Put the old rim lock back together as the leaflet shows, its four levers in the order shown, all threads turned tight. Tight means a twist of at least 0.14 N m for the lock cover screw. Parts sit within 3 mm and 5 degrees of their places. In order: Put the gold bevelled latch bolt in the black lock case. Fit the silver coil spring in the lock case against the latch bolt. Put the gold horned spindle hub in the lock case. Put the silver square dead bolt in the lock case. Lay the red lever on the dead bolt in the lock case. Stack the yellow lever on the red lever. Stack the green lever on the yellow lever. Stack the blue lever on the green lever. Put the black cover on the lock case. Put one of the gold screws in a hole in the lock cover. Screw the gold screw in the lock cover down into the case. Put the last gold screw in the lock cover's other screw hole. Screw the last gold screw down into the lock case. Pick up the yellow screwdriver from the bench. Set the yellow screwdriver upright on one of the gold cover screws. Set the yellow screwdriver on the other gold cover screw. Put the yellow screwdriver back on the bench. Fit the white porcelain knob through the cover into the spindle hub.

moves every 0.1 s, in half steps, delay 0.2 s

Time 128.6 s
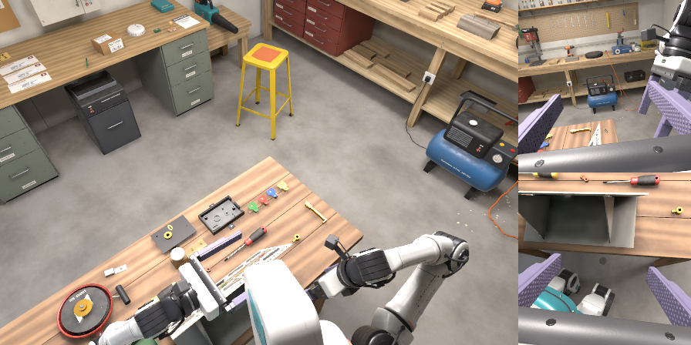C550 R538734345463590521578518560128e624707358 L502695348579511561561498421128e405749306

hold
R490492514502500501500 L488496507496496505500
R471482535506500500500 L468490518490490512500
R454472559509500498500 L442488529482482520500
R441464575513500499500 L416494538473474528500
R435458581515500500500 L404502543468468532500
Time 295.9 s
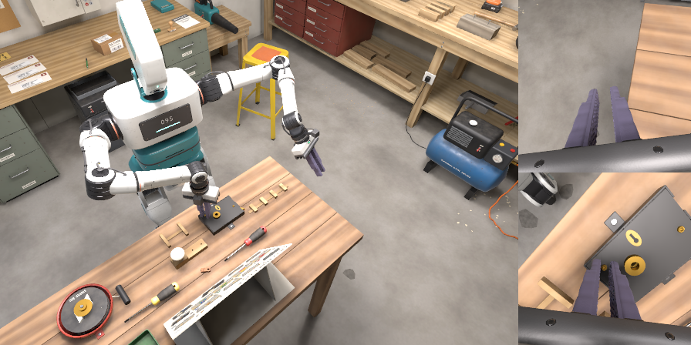C550 R449798443500600500600500500013e382713414 L566782486550582471450500413018e523718579

R500500500500382500500
R500500500500382500500
R500500500500380500500
R500500500500380500500e503508499
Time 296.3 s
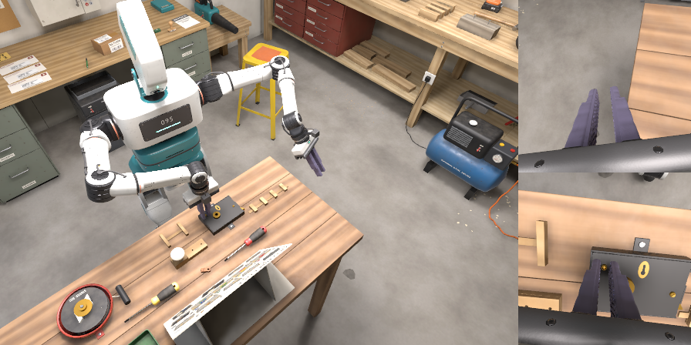C550 R449798443500600500563500578013e381715414 L566782486550582471450500413018e523718579

R500500500500390500487
R500500500500430500500
hold
hold
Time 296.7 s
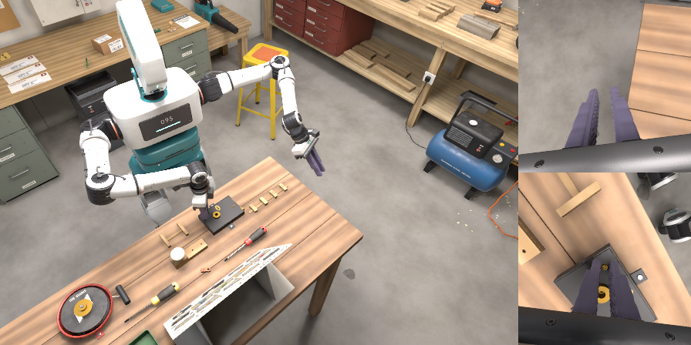C550 R448798443500600501485499599013e381716413 L566782486550582471450500413018e523718579

R500500500500508500500
R500500500500550500500
R500500500500594500500e501486503
R500500500500616500500
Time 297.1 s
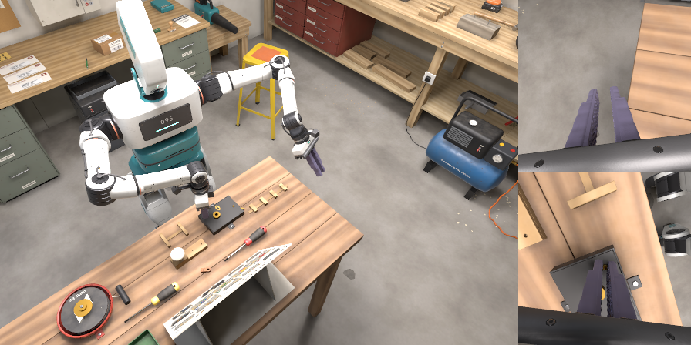C550 R448798444500600501487499599007e381716413 L566783486550582471450500413018e523718579

R500500500499620502500
R500500500500620500500
R500500500500620500500
R500500500500620500500
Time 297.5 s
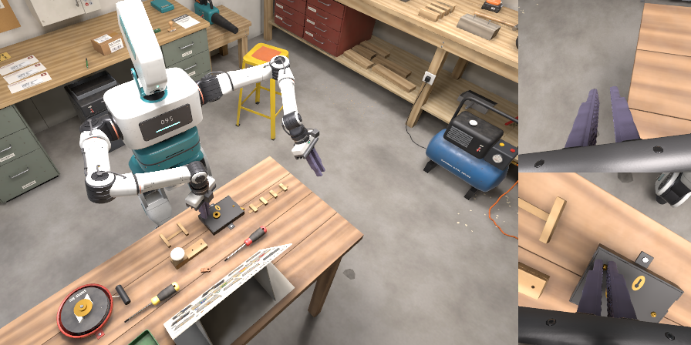C550 R448798443499600500566500575007e381714414 L566782486550582471450500413018e523718579

R502500501500618500500e503486504
R502500501500618500500
R502500501500620500500
R502500501498620499500
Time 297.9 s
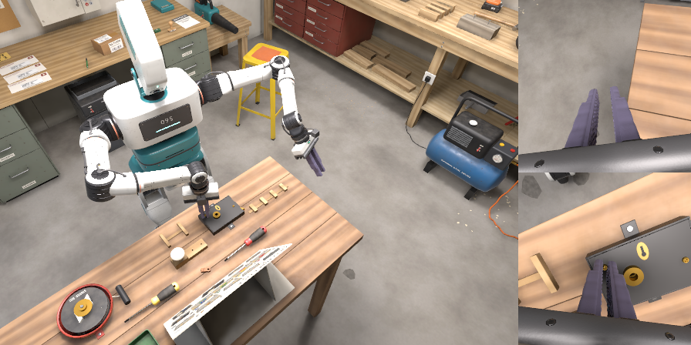C550 R448798443499600501600501495007e382711414 L566782486550582471450500413018e523718579

R502500501498620499500e502480505
R503500502501620498500
R504500500501620498500
R504500500498620499500
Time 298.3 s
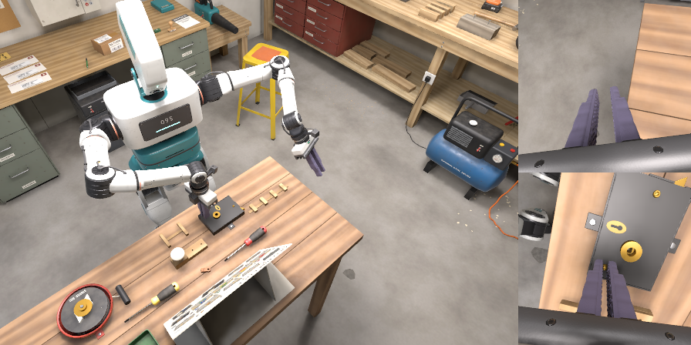C550 R448798443499600500558501419007e382708415 L566783486550582471450500413018e523718579

R504500500498620499500e505480507
R504500500499618497500
R505500498499618497500
R504498497500620500500e506478510
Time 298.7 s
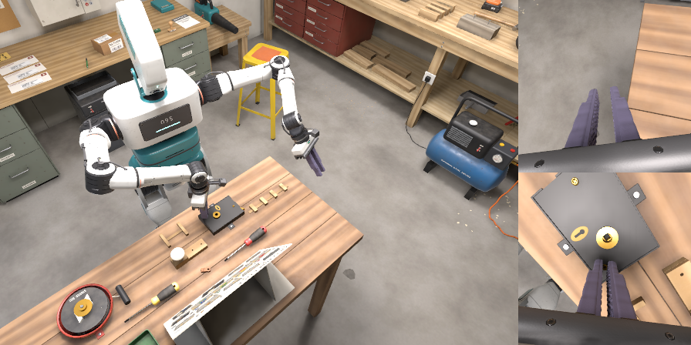C550 R448799444500600500463500407007e383705417 L566782486550582471450500413018e523718579

R504498497500620500500
R504498497498620499500
R504498497498620499500
R504498497498620499500
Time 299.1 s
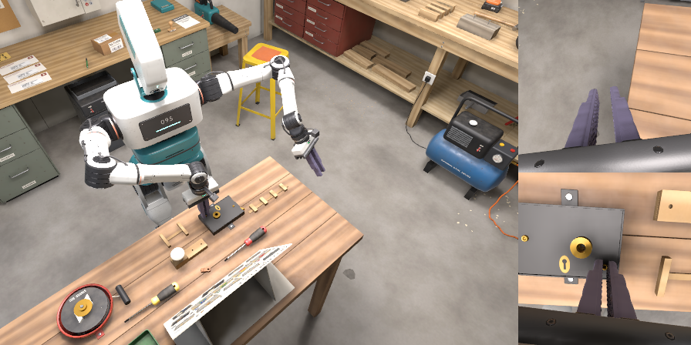C550 R448799444499600501408500461007e384701419 L566783486550582471450500413018e523718579

R504498497498612499510
R502498497498570499506e507480513
hold
R502498497500504500500
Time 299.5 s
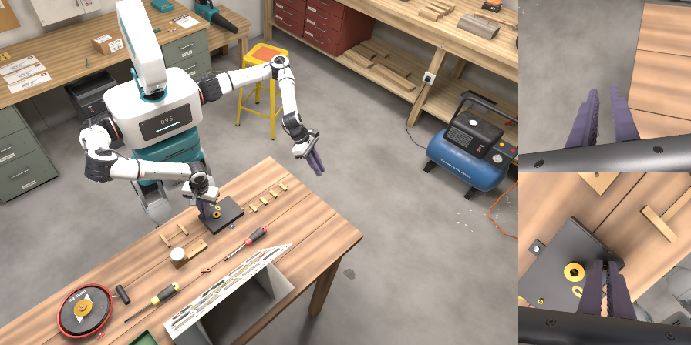C550 R448799444500600501409500541007e385696421 L566782486550582471450500413018e523718579

hold
hold
hold
R500500500498450499500
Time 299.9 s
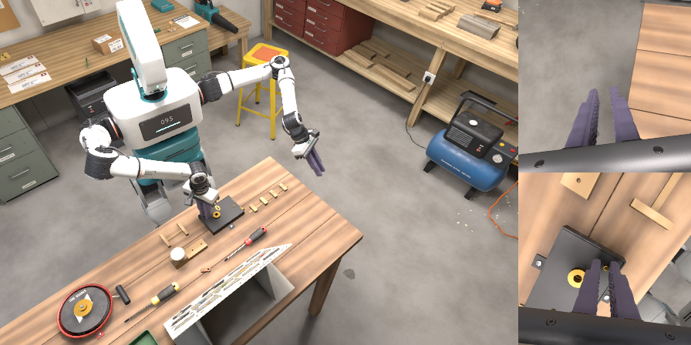C550 R448798443500600501411500546013e385696421 L566783486550582471450500413018e523718579

R500500500498400499500
R499502502500382500500
R500502500500382500500
R500500500500380500500
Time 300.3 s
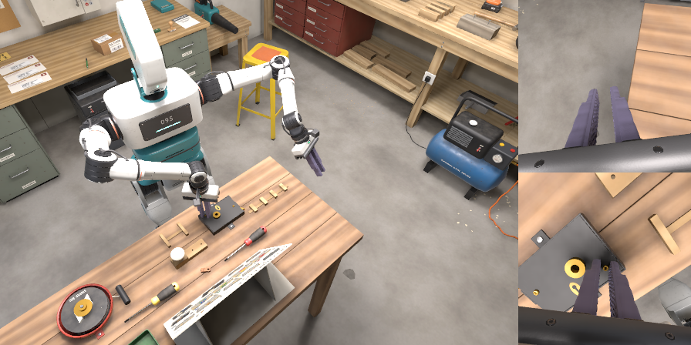C550 R448798444500600500401500489013e384700419 L566783486550582471450500413018e523718579

R500500500500380500500e497514494
R500500500500382500500
R500500500500382500500
R500500500500380500500
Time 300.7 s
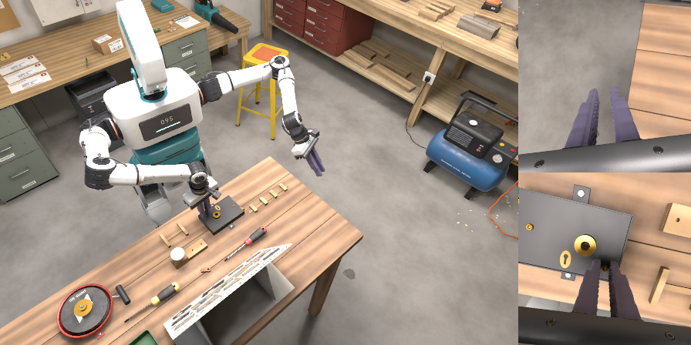C550 R448798444500600501447500415013e383704417 L566783486550582471450500413018e523718579

R500500500500380500500
R500500500500380500500
R500500500500380500500
R498502499500382500500e497510496
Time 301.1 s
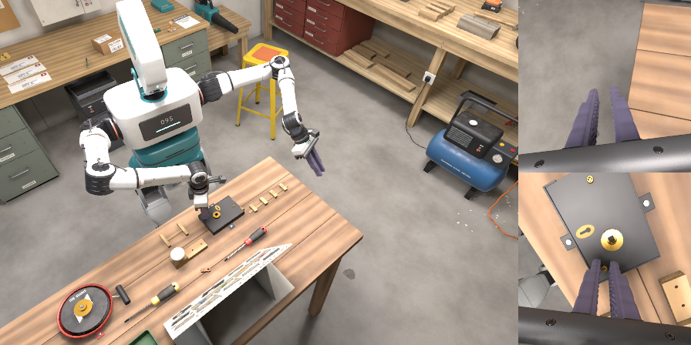C550 R449798444500600501533501406013e382708415 L566783486550582471450500413018e523718579

R500500500500382500500
R500500500500380500500
R500500500500380500500
R500500500500380500500
